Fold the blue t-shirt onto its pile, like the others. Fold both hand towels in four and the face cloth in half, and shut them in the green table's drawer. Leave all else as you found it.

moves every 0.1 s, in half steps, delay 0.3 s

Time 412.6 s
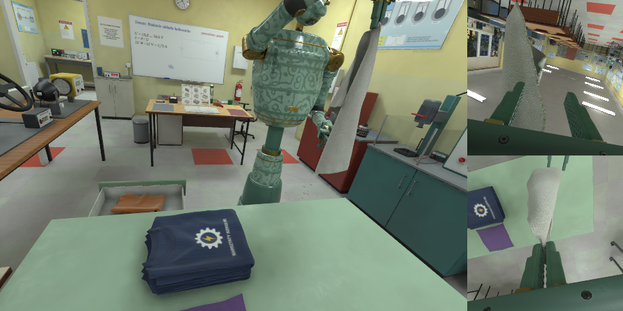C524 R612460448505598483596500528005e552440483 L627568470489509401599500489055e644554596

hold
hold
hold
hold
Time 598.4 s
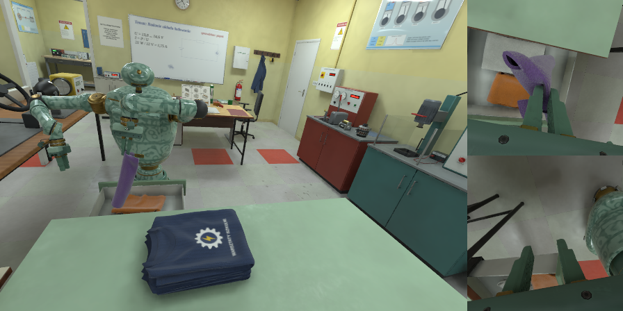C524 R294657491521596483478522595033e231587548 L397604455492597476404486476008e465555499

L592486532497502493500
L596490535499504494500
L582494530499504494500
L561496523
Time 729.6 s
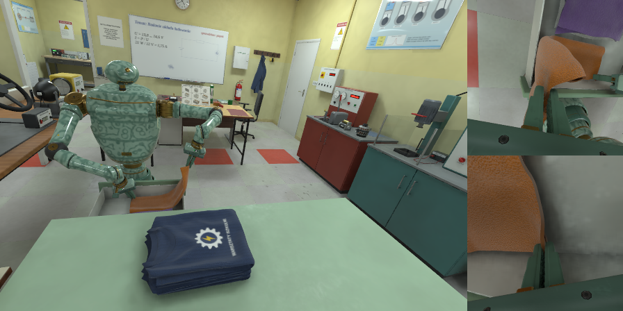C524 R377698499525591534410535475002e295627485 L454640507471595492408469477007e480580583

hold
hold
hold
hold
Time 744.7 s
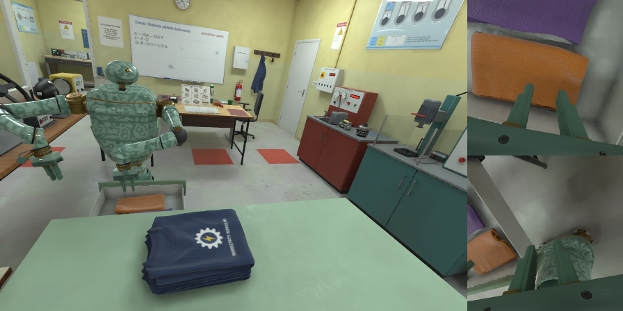C524 R309652461525597500403525500023e231589492 L384671481510599496404509473032e439596512

L500500502500500500500
L500500502
L498500500500500500497
L492504497
L483510493500500502494
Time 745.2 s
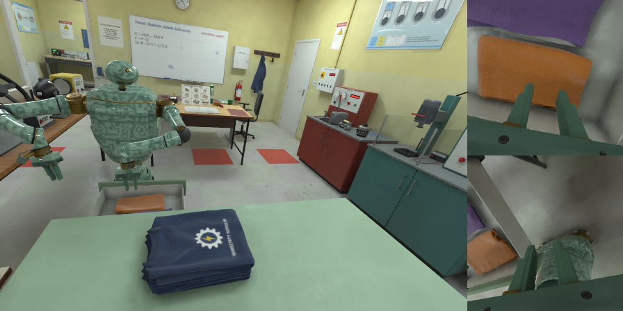C524 R309652461525597500403525500023e231589492 L386669481509599495404507473032e444595515

L473518489
L466524486500500502492
L464528486
L468530486502500502494
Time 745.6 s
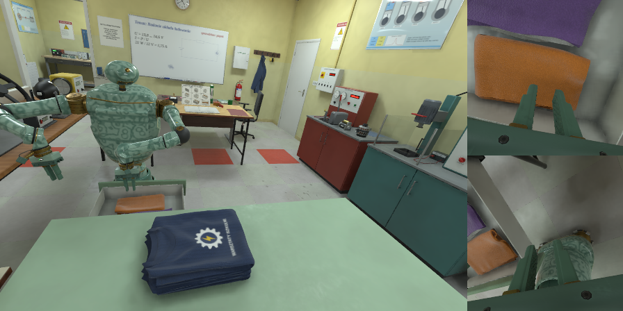C524 R309652461525597500403525500023e231589492 L384671480509600495404507473023e442596514

L471532489
L475532490
L477534492500500502500
L479536492500500502493
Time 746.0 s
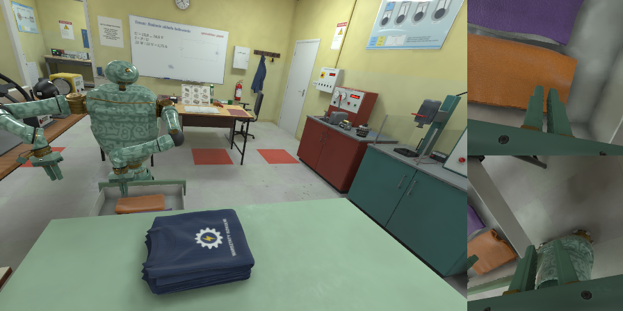C524 R309652461525597500403525500023e231589492 L377676477507600496404506473007e435601511

L483540493500500502500
L485542493502500502500
L490544496
L494542499500500502500
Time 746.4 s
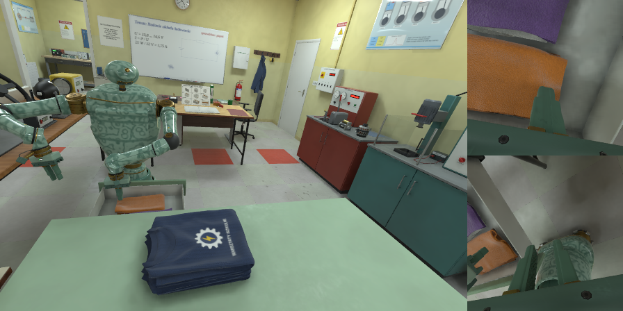C524 R309652461525597500403525500023e231589492 L372684475506600497404505473000e429606510

L498534502
L500526502
hold
L500504500
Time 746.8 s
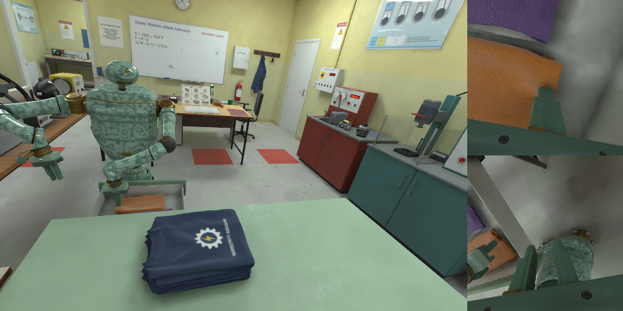C524 R309652461525597500403525500023e231589492 L370693474505600498404504473000e424612511

hold
hold
hold
hold
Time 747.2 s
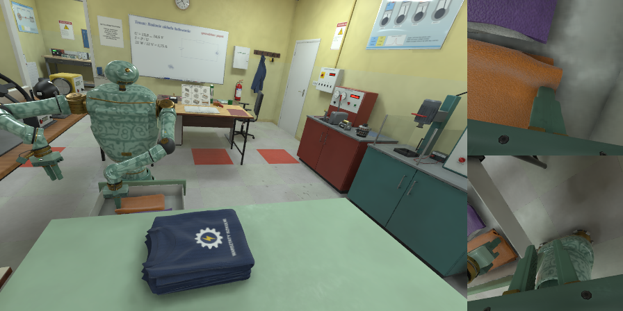C524 R309652461525597500403525500023e231589492 L370697474505600498404504473000e423614512

L502484502
L502466502498500500500
L504446501
L508434501498500500510
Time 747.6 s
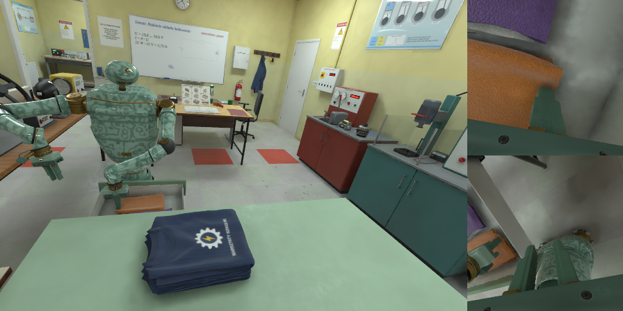C524 R309652461525597500403525500023e231589492 L370697474505600498404504473000e423614512

L512432502496500499508
L516434503496500501500
L524438502496500501506
L532440503496500499512
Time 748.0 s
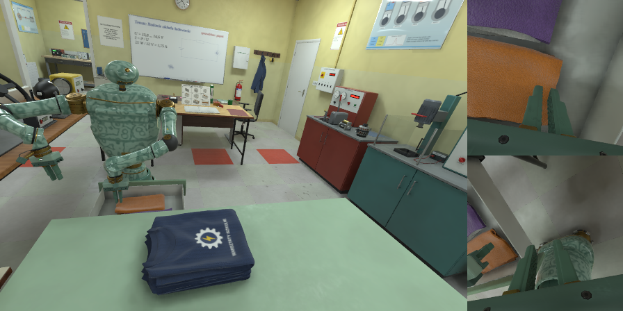C524 R309652461525597500403525500023e231589492 L371685474505600496404504473009e427608511

L538442502496500499500
L546444504496500499506
L554446503496500501500
L560448504496500501506
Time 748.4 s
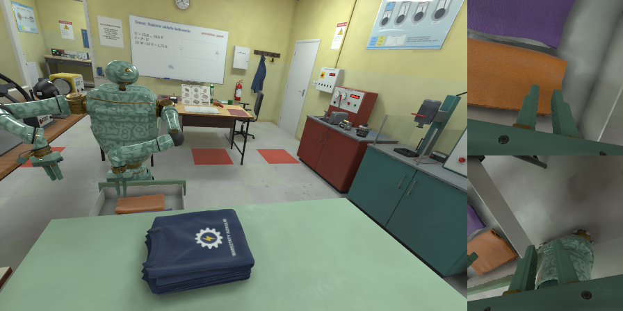C524 R309652461525597500403525500023e231589492 L377672475505600492404502473018e435600511

L568452506
L570456504498500500503
L560466504496500499500
L546478504
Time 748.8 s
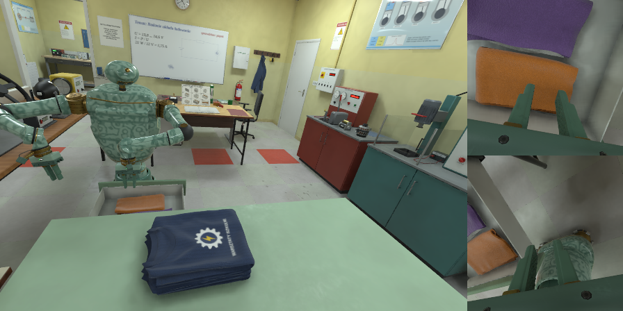C524 R309652461525597500403525500023e231589492 L389661475504599488404500473030e447592516

L524488502
L508496501
hold
hold
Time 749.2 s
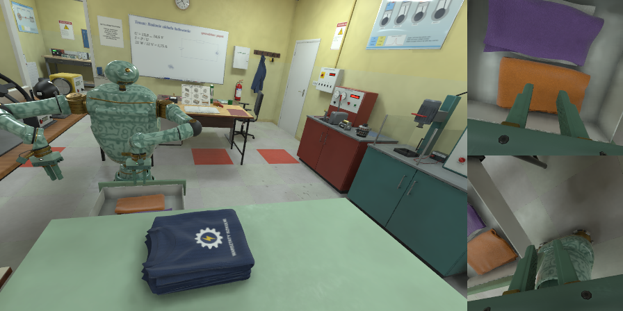C524 R309652461525597500403525500023e231589492 L400654476504599486404500473033e456587523

L500498500 B499500500
B490500501
B476501501
B465502501
B464502501
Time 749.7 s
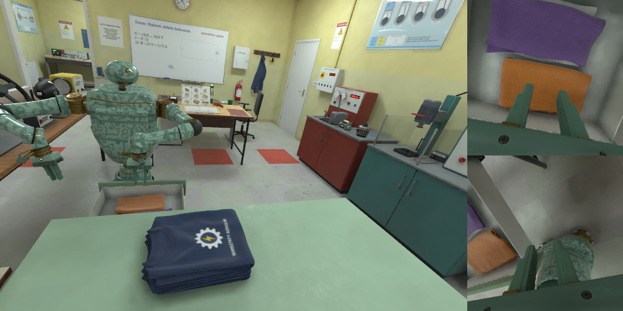C524 R309652461525597500403525500023e231589492 L401654476504599487404500473033e457586524

L500500502 B474501501
hold
hold
hold
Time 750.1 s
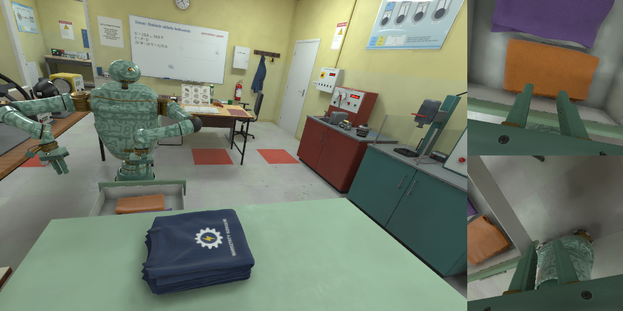C524 R306651475525597500403525499023e228589504 L398654491504599486404500472033e454586536

hold
L493498519500500500496
L488502536502500500489
L480506555
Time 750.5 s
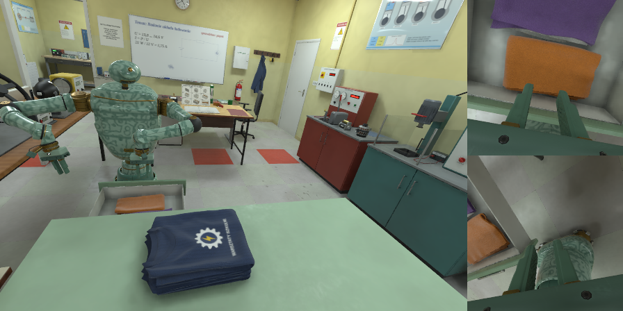C524 R306652475525597500403525500023e228589506 L398654491504599487404500472033e454587539

L474510571502500500493
L473514576502500502500
L475518573504500503495
L478522571
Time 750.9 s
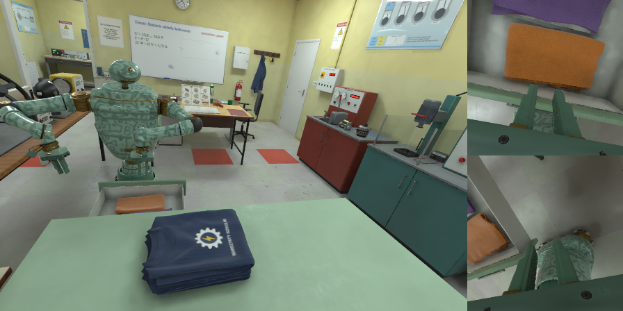C524 R306652475525597500403525500023e228589506 L394655500504599487404500472015e455587540

L478526571504502501500
L477534573504502501500
L479542574504500501490
L481550566504500501500
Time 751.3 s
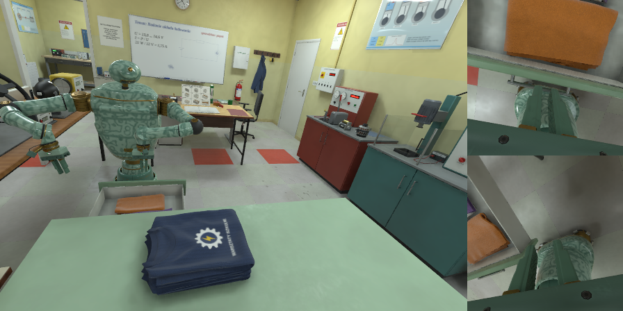C524 R306652475525597500403525500023e228589506 L389659515503599489404500472010e456591542

L485556554504500501500
L490564537
L494566521
L498558510
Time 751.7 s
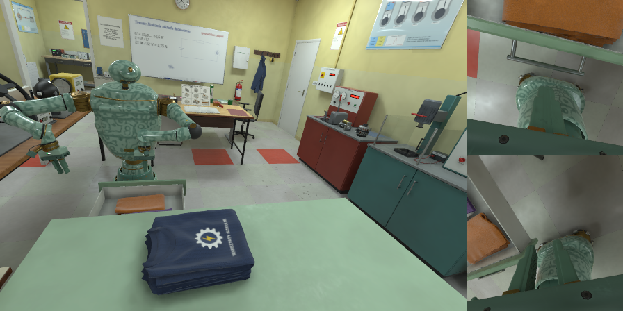C524 R306652475525597500403525500023e228589506 L385669530502600492404500473000e454598542

L499544504
L500524502
L500508500
hold
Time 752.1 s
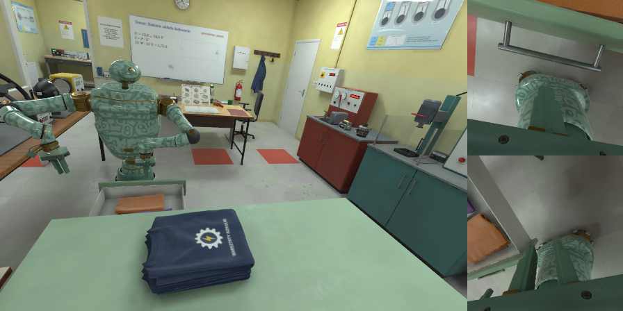C524 R306652475525597500403525500023e228589506 L384682534502600493404500473000e452607544

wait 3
L500506500
L500514500
L500520500e498506500
L502524498
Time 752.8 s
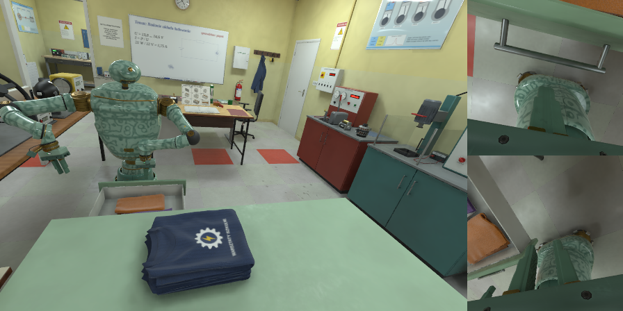C524 R306652475525597500403525500023e228589506 L384684534502600493404500473000e452609545

L501526496
L501526494
L502522490
L504518487498500500500
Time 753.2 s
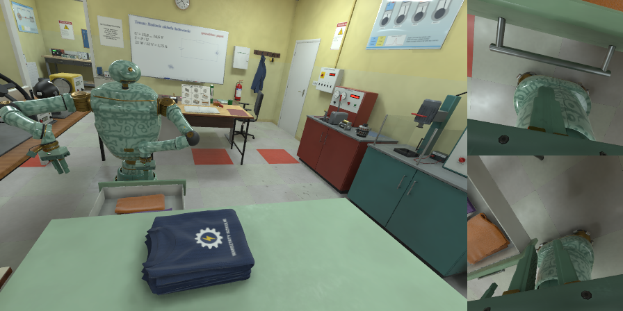C524 R306652475525597500403525500023e228589506 L384688533502600493404500473000e451611545

L504514487
L504510489
L503504492
L501500496498500500500
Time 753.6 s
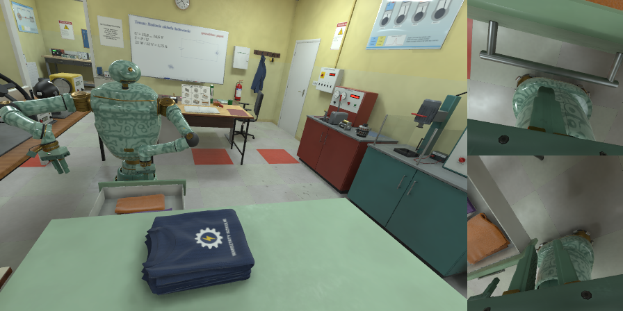C524 R306652475525597500403525500023e228589506 L385693531502600492404500473000e450613545

L500498500
hold
L500500500
L501500492
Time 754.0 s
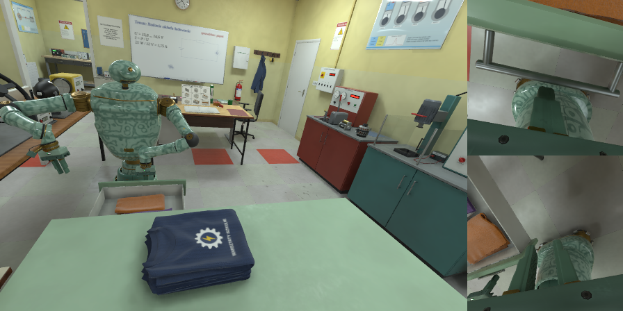C524 R306652475525597500403525500023e228589506 L385695529502600492404500473000e450614546

L505498483498500500500
L509498471494500499500
L510500463494500499500
L511500457494500499500
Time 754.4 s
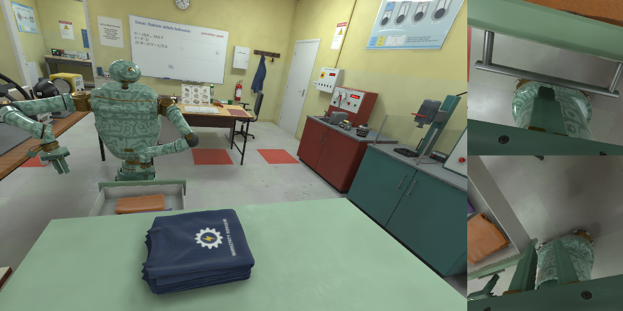C524 R306652475525597500403525500023e228589506 L385695529503600491404500473000e450614546

L514498456492500499500
L514498456492500497500
L514498456492500497500
L514498454492500499500
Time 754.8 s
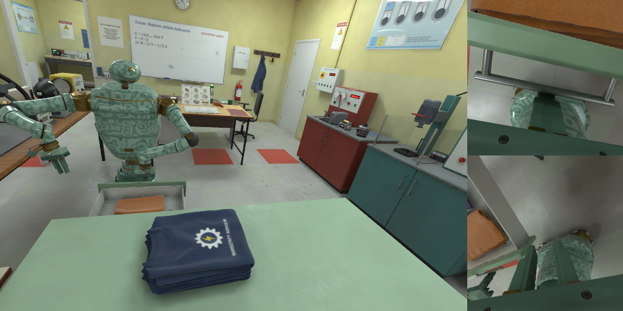C524 R306652476525597500403525500023e228589506 L387695522503599488404500473000e450613545

R500500500 L512498453494500499500e498490489
L512498455494500499500e496488489
L512496455492500497500
L514496456492500497500
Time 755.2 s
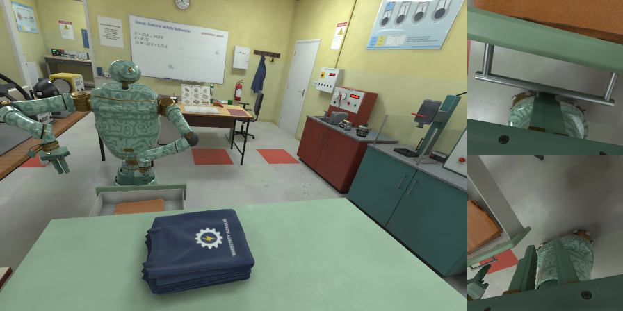C524 R306652476525597500403525500023e228589506 L390695513505598483404500473000e450612544

L514496456492500499500
L512496455492500499500
L512496455492500499500
L512496455492500499500
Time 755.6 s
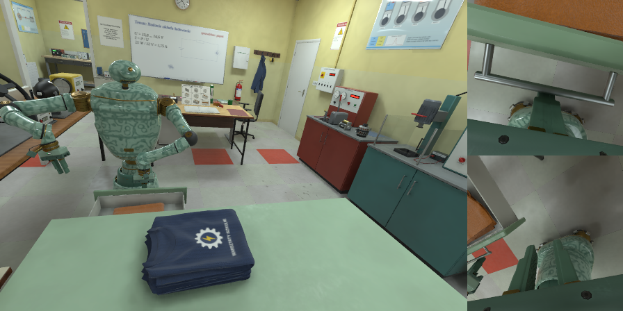C524 R306652475525597500403525500023e228589506 L392695504506598479404500473000e449610542

L512496455492500499500
L512496455492500497500
L512496455492500497500
L512496455492500499500
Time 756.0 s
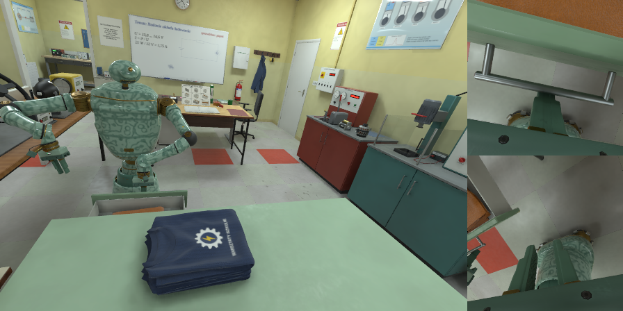C524 R306652475525597500403525500023e228589506 L395695496507597475404500473000e448610541

L512496455492500499500
L514496456492500499500
L513496458492500497500
L511496457492500497500
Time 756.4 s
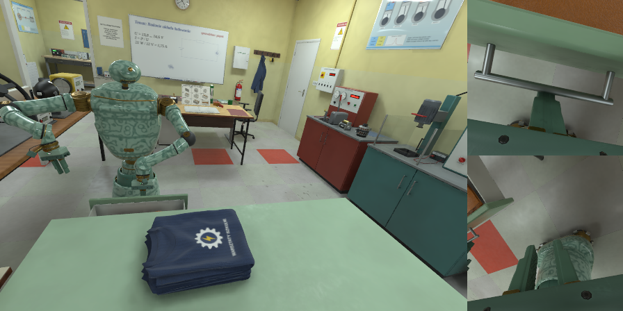C524 R306652475525597500403525500023e228589506 L397695487508595471404500473000e446610540

L511496457492500499500
L511496457492500499500
L511496457492500499500
L511496457494500497500
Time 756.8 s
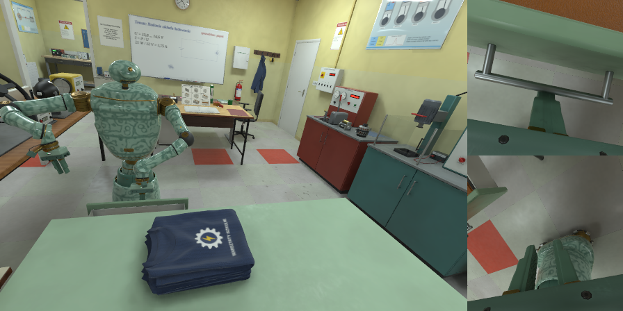C524 R306652475525597500403525500023e228589506 L400695478510594466404500473000e444611538

L511496457494500497500
L511496457492500499500e486498487
L511496459492500499500
L513496460492500497500
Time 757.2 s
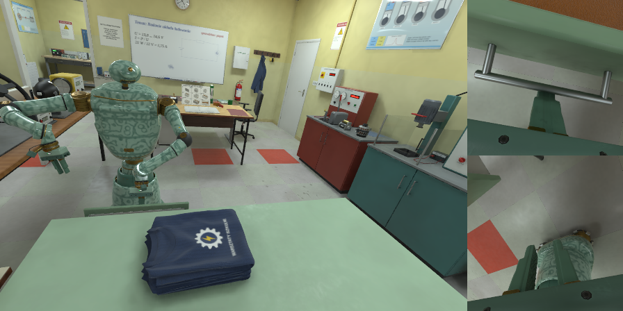C524 R306652475525597500403525500023e228589506 L402695469511592462404500473000e441612536

L513496458492500497500
L513498458492500499500
L511498461492500499500
L509498469
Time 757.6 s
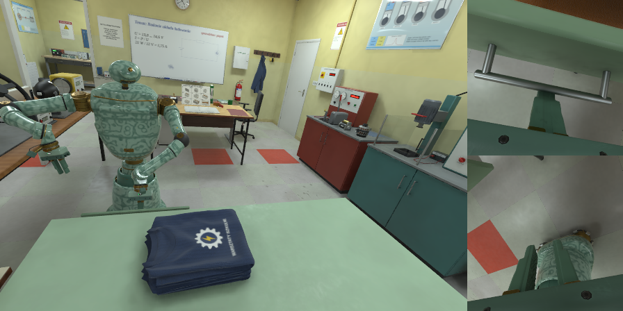C524 R306652475525597500403525500023e228589506 L405695460512590458404500473000e437612534

L506498477496500499500
L504498489
hold
hold
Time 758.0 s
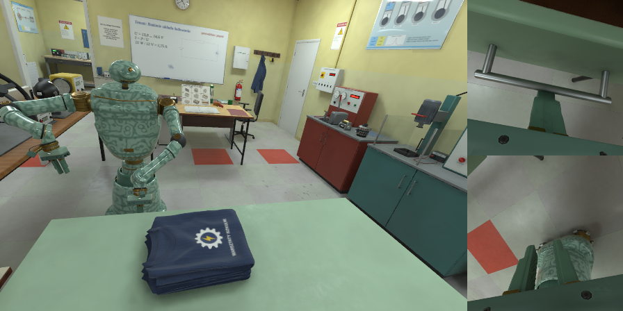C524 R306652475525597500403525500023e228589506 L407695452513588454404500473000e433613532

L500498498
L501498494
L503498492498500500500
L504498490
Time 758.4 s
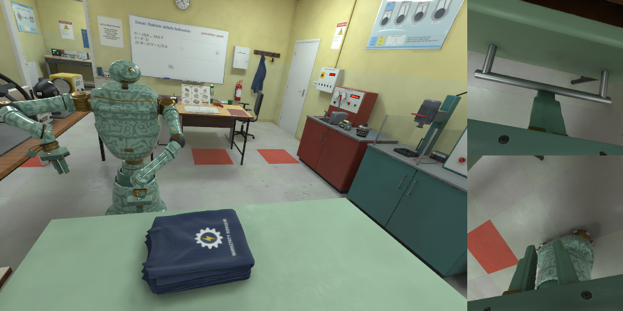C524 R306652475525597500403525500023e228589506 L407695450513588453404499473000e433613532

L504498489498500498500
L504498489
L504498489498500500500
L504498489
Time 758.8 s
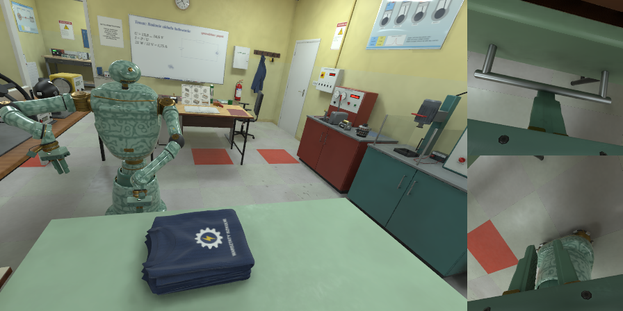C524 R306652475525597500403525500023e228589506 L408695449513587453404499473000e432614532

L504498490498500500500
L501498494
L501498496
hold
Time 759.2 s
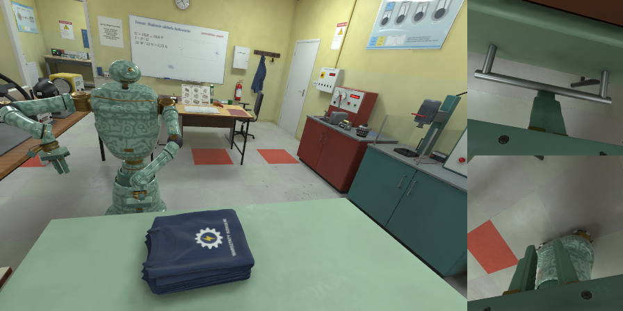C524 R306652475525597500403525500023e228589506 L409695446513587452404500473000e430614531

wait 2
L500498498
hold
L501498496
L501498494
L501498492
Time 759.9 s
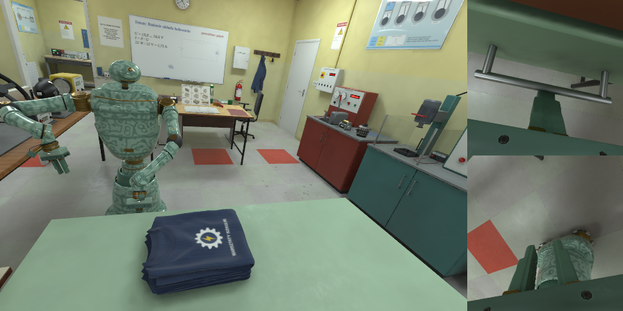C524 R306652475525597500403525500023e228589506 L409695446513587452404500473000e429614530

L501498494
L501498494
hold
hold
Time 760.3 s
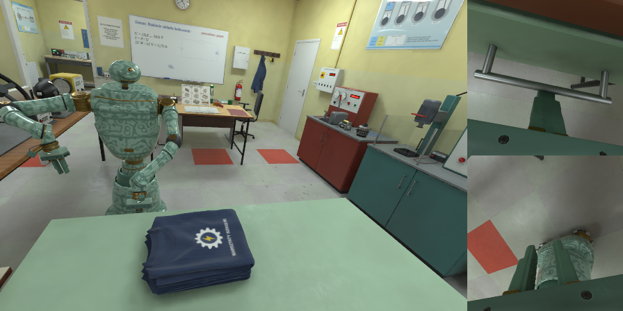C524 R306652475525597500403525500023e228589506 L409695445513587452404500473000e428614530

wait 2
L501498496
L501498494
L501498492
L504496490
